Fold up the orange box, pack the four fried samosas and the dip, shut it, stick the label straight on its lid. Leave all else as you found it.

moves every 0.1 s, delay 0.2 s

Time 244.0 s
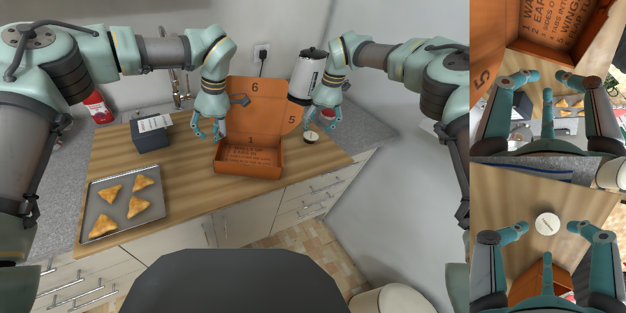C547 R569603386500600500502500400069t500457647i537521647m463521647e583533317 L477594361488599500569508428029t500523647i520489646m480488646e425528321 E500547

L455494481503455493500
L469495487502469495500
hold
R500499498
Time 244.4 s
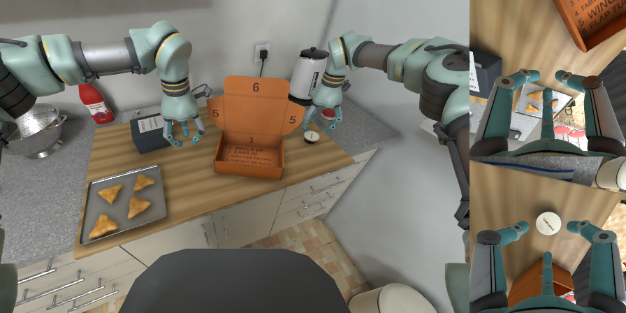C547 R569603386500600500502500400070t500457647i537521647m463521647e584533317 L460592354498600500598502480029t500523647i520489646m480488646e403532314 E500547

hold
hold
L500499498
hold
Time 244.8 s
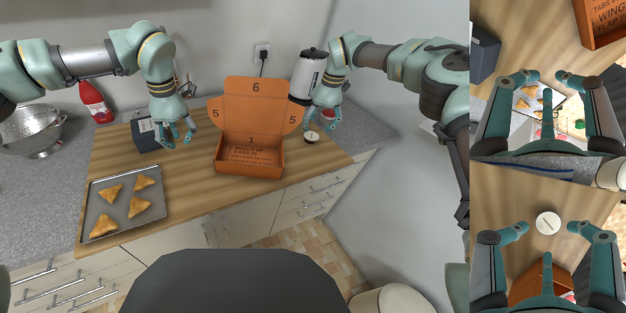C547 R569603387500600500502500400070t500457647i537521647m463521647e584533317 L457591353500600501600500493029t500523647i520488646m480488646e398533312 E500547

hold
R499498496
hold
hold
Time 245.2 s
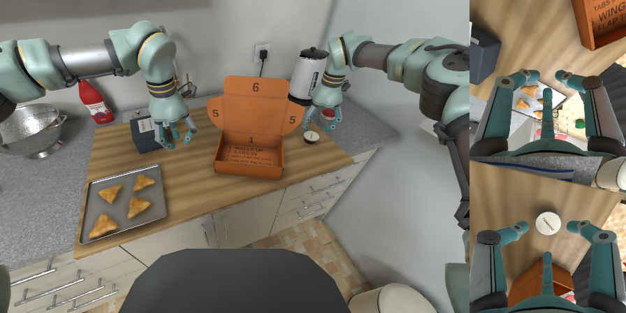C547 R569603386500600500502500400070t500457647i537521647m463521647e584533317 L457591352500600501600500493029t500523647i520488646m480488646e398533312 E500547

hold
Lt500501500m499500500
Lt500509503i507496503m492496503
Lt500527506i524486506m476486506
Lt500546503i538478503m462478503
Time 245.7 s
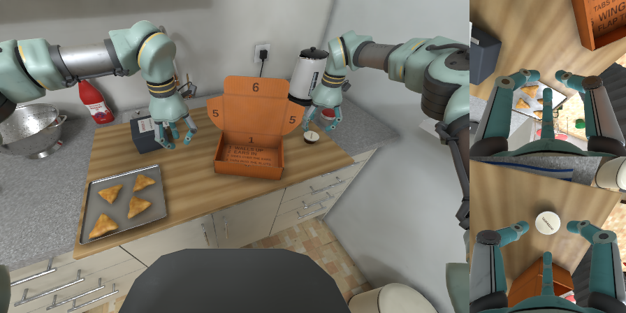C547 R569603386500600500502500400070t500457647i537521647m463521647e584533317 L456591352500600500600500493030t500523647i520488646m480488646e398533312 E500547

Lt500546498i542476498m458476498
Lt500534494i531482494m468482494
Lm482490495
hold
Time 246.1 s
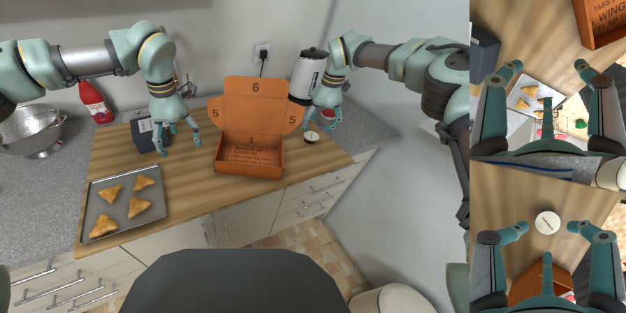C547 R569603386500600500502500400070t500457647i537521647m463521647e584533317 L457591352500600500600500493108t500565652i553469651m447469651e398533312 E500547

Lt500503499i503498499
Lt500501500
hold
L499499498t500494500i495503500m504502500
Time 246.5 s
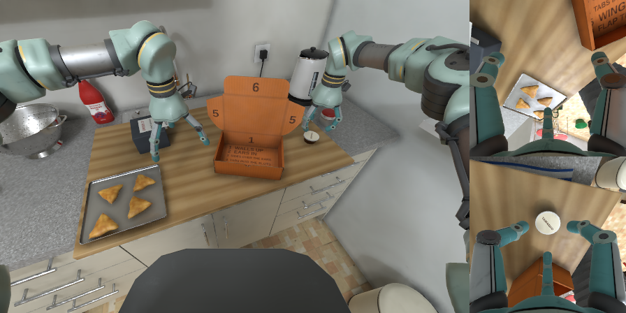C547 R569603386500600500502500400070t500457647i537521647m463521647e584533317 L457591352500600500600500493142t500582647i570460646m429459647e398533312 E500547

L491500494t500487500i489506500m511506500
L483502490i489506500
L476503487t500490500i490506500m510505500
L475503486t500494500i490506500m509505500
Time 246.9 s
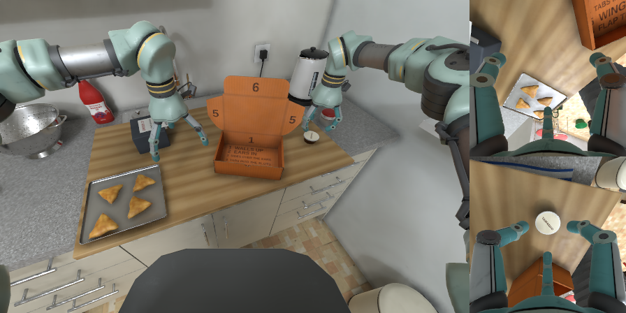C547 R569603386500600500502500400070t500457647i537521647m463521647e584533317 L456592352500600500600500493136t500576647i566462647m434462647e397533311 E500547

L475503486t500495500i490506500m510506500
L475503486t500495500i490506500m510506500
L475503486t500494500i490506500m510506500
L476502486t500493500i490506500m510506500
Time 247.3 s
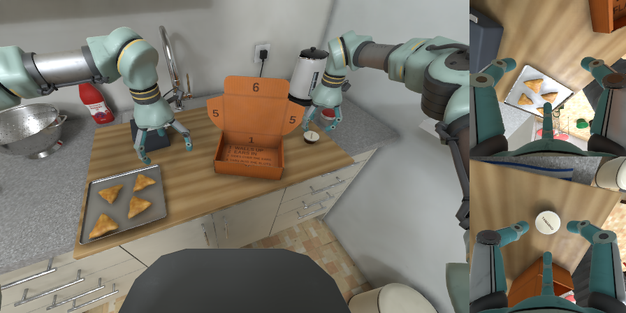C547 R569603386500600500502500400070t500457647i537521647m463521647e584533317 L447593348500600501600500493110t500565647i553469647m446469647e389534306 E500547

L476502486t500492500i490506499m510506500
L476502486t500491500i490506495m510506496
L475503486t500491500i490506491m510506492
L475503486t500491500i490506488m511506488
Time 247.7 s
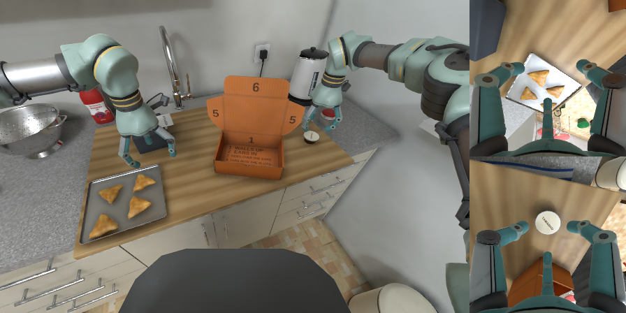C547 R569603386500600500502500400070t500457647i537521647m463521647e584533317 L438595343500600501600500493086t500557647i542476646m458476647e381535300 E500547

L475503487t500490497i496502494m504502494
L476503487t500488492i497502495m503502494
L476503486t500488489m502501497
L476503486t500490491i499501499m501501499
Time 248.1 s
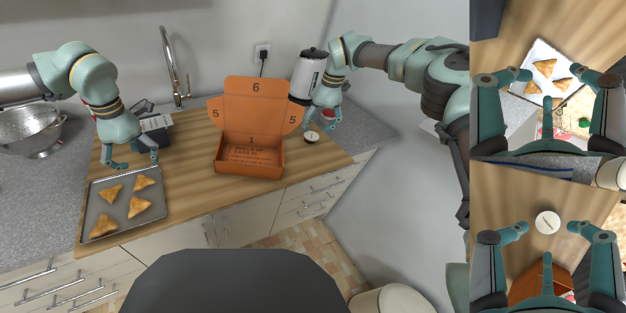C547 R569603386500600500502500400070t500457647i537521647m463521647e584533317 L429596339500600501600500493060t500546647i529483635m470483637e374536293 E500547

L476502486500499500500t500492498i492504496m508505496
L476502486t500503503i500500499m500500499
L476503486t500501500
L476505487t500500495
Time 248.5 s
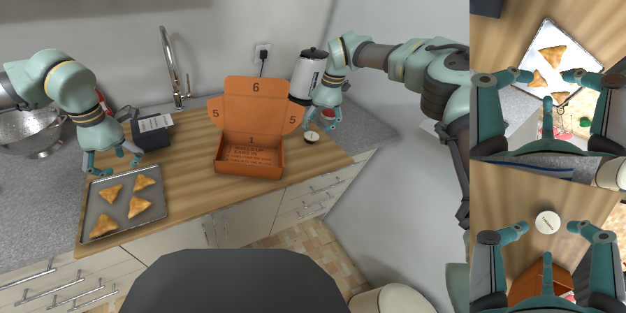C547 R569603386500600500502500400070t500457647i537521647m463521647e584533317 L420598334500600501600500493048t500532636i528484633m472484634e368538285 E500547

L478508487i502499501
L480511488t500499497
L485516490
L490519493
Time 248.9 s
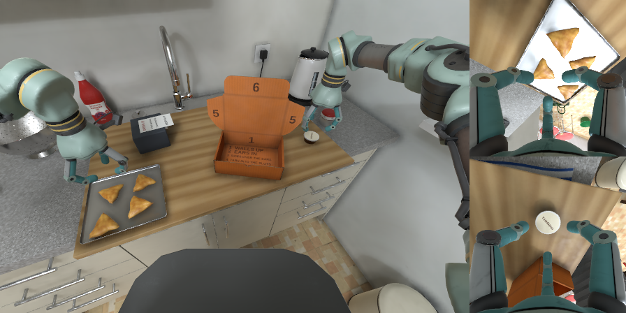C547 R569603386500600500502500400070t500457647i537521647m463521647e584533317 L411600330500600501600500494048t500532634i528484633m472484633e363540277 E500547

L495514496
hold
hold
hold
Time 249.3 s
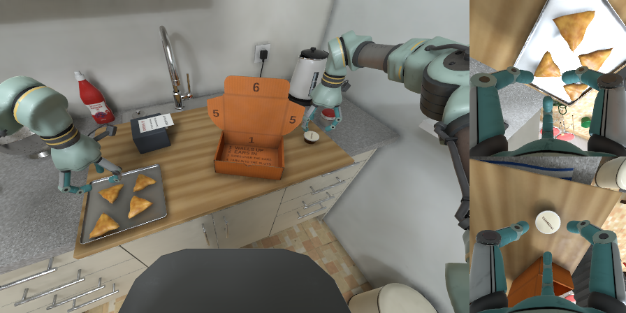C547 R569603386500600500502500400070t500457647i537521647m463521647e584533317 L406606327500600501600500493049t500532633i528484633m472484633e360544273 E500547

hold
hold
L502498499
L503498499
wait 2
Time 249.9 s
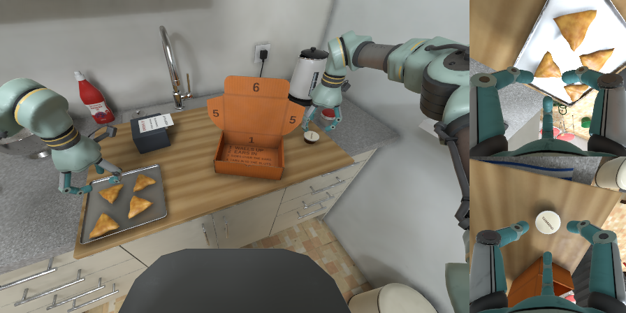C547 R569603386500600500502500400070t500457647i537521647m463521647e584533317 L406607327500600501600500494049t500532633i528484633m472484633e360544273 E500547

hold
L500515498500499500500
L499531498500498500500
L498539498
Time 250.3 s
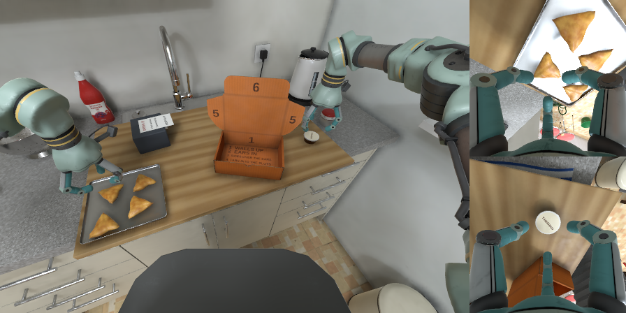C547 R569603386500600500502500400070t500457647i537521647m463521647e584533317 L407607327500600501600500494049t500532633i528484633m472484633e360544273 E500547

L499534499
L500524499
L501515499
L501507499
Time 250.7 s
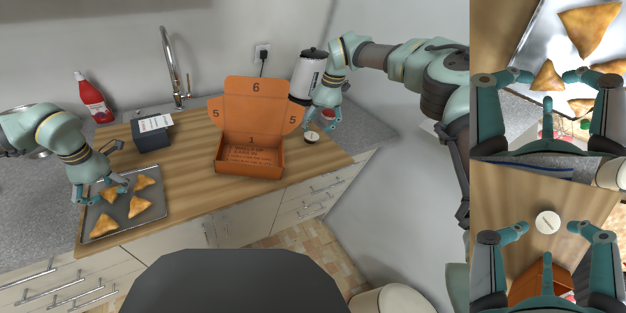C547 R569603386500600500502500400070t500457647i537521647m463521647e584533317 L406620327500600500600500495049t500532633i528484633m472484633e360549274 E500547

R501498498
hold
hold
hold
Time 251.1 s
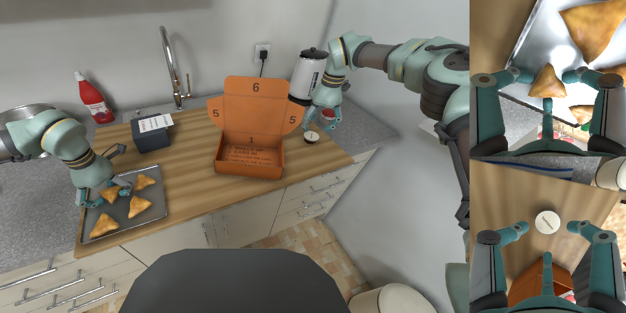C547 R569603386500600500502500400070t500457647i537521647m463521647e584533318 L406622327500600501600500495048t500532633i528484633m472483633e360550274 E500547

Lt500497500i496502500m504503500
Lt500496500i495503500m505503500
hold
Li496503500m504502500
Lt500497500i496502500m504502500
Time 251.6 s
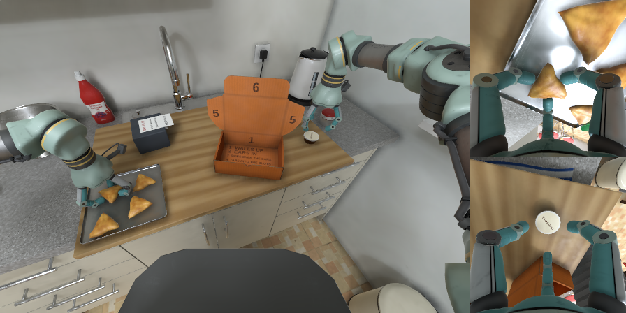C547 R569603386500600500502500400070t500457647i537521647m463521647e584533318 L406623327500600501600500495041t500529633i525486632m475486632e360550274 E500547

Lt500493500i500500501m500500501
Lt500497499i498501499m501501499
Lt500497498i495503498m504502498
Lt500497498i494504497m506504497
hold
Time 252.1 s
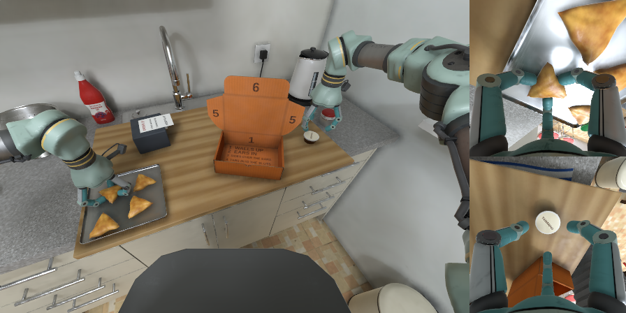C547 R569603386500600500502500400070t500457647i537521647m463521647e584533318 L406622327500600501600500495037t500526633i523486633m477486632e360550274 E500547

Li495503498m505503498
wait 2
L500496498
L500490498
L500473499
L502456499500501501500
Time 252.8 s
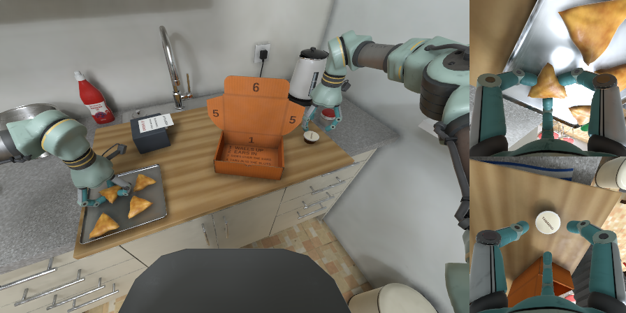C547 R569603386500600500502500400070t500457647i537521647m463521647e584533317 L406623327500600501600500495036t500526632i522487632m477487632e360550274 E500547

L509443501500504501500
L519442503500509500500
L537455508500515500500
L552473513499520500500
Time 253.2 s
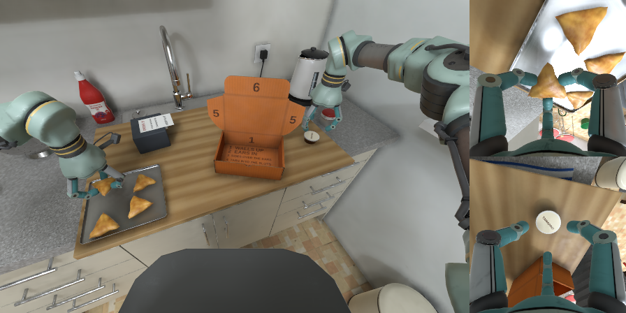C547 R569603386500600500502500400070t500457647i537521647m463521647e584533317 L407610327500600501600500494036t500526632i522487632m477487632e361546273 E500547

L564488516499523501500
L567495518500523500500e543487554
L568497517500523500500
L567497516500523500500
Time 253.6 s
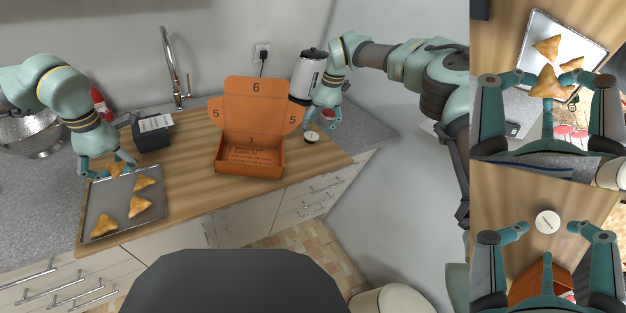C547 R569603386500600500502500400070t500457647i537521647m463521647e584533318 L423598332500600500596500472036t500526632i522487632m477487632e369538287 E500547

L566497516500523500500
L566497516500524499500
L566497517501524499500
L567497517501523499500
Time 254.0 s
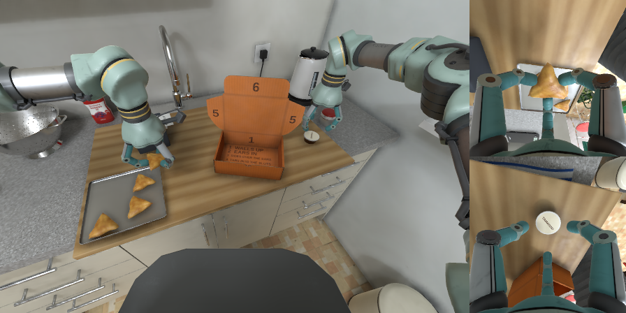C547 R569603386500600500502500400070t500457647i537521647m463521647e584533317 L447597338499600500584501445036t500526632i522487632m477487632e386534304 E500547

L567497517500523500500
L566497516500523500500
L565497516500523500500
L565497516501522499500
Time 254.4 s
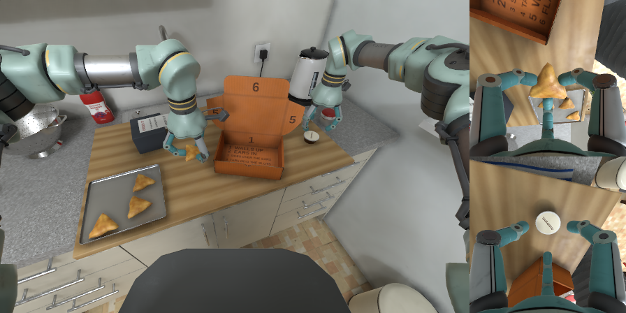C547 R569603386500600500502500400070t500457647i537521647m463521647e584533317 L472596345500600500564500423036t500526632i522487632m477487632e407532316 E500547

L565497517501517499500
L565498516501510499500
L565500516
L562505516
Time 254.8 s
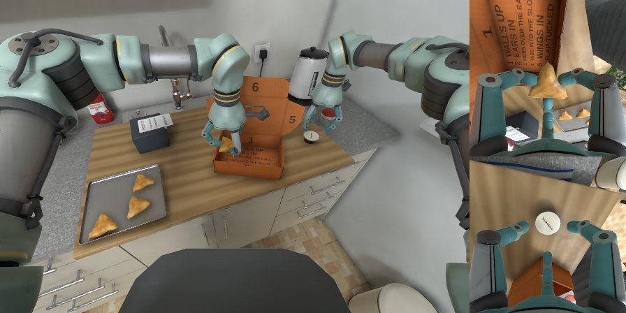C547 R569603386500600500502500400070t500457647i537521647m463521647e584533317 L496596351499600500540500409036t500526632i522487632m477487632e431531322 E500547

L549522512
L533540508i494502497m505501498
L515550504
L504547501
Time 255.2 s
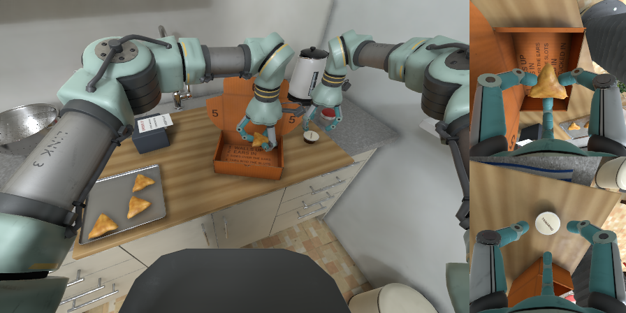C547 R569603386500600500502500400070t500457647i537521647m463521647e583533317 L518598357500600500537500407036t500526632i522487632m477487632e456534323 E500547

L499538499
L498529498
L499518498
L499510498e502514500
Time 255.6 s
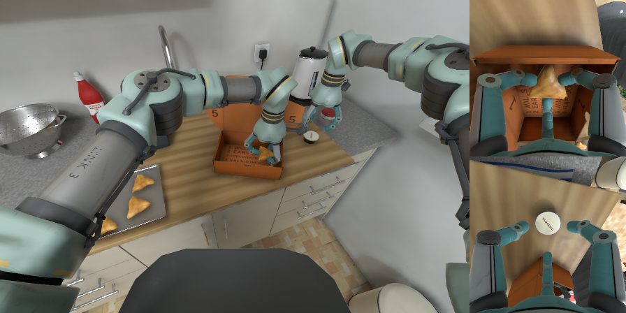C547 R568603386500600500502500400070t500457647i537521647m463521647e583533317 L522616358500600500537500407036t500526632i522487632m478486632e462545323 E500547

hold
hold
L498499499
hold
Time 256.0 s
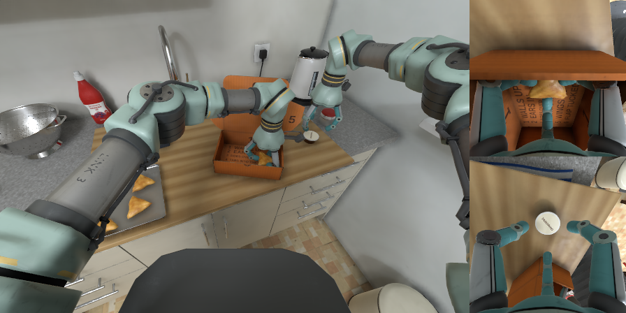C547 R569603386500600500502500400070t500457647i537521647m463521647e583533317 L523621358500600500537500407036t500526632i522487632m478486632e462550323 E500547

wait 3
L498498498
L497498498
hold
hold
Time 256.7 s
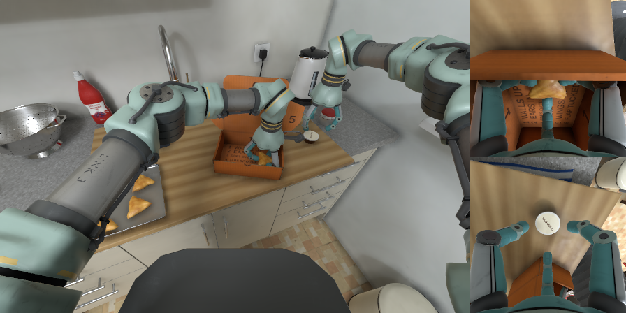C547 R569603386500600500502500400070t500457647i537521647m463521647e583533317 L522621358500600500537500407036t500526632i522487632m478486632e462550323 E500547

hold
L499500498i496502499m503502499
L499499498t500499500i499501500m501501500
L499483498t500501500i501500500m499500500
L498463498t500502500i502499500m498499500
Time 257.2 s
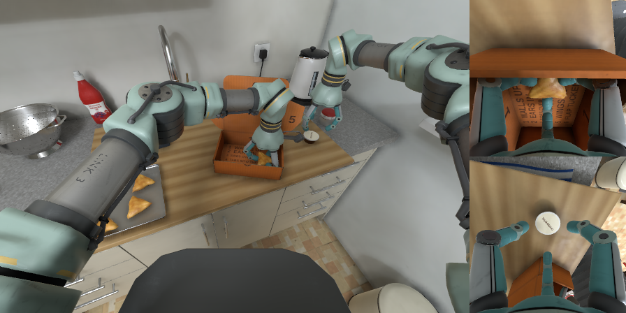C547 R569603386500600500502500400070t500457647i537521647m463521647e583533317 L522621358500600501537501407036t500526632i522486632m478486632e461550324 E500547

L497444498t500504500i503498500m497498500
L494438497500499500500t500504500i504498500m496498501
L478447493500497500500t500504500
L460462489499496500500
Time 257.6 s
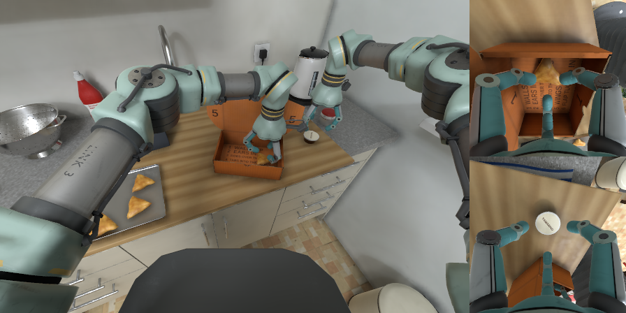C547 R569603386500600500502500400070t500457647i537521647m463521647e583532317 L522608358500600501537501407041t500529633i525485633m475485632e460543323 E500547

L443481486499495500500
L436492485500495500500t500501501i501500501
L433500483500494500500m499500500e432501497
L433501483500494500500e433504493
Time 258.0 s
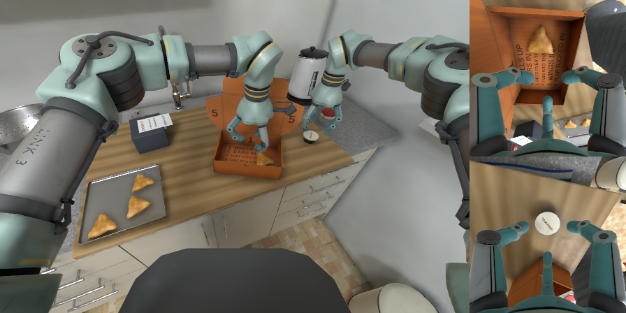C547 R568603386500600500502500400070t500457647i537521647m463521647e583533317 L507596355500600500542500409047t500532633i527484633m473484633e447532323 E500547

L434502483499495500500
L434502483499495500500
L434502483499495501500
L434502483500494501500
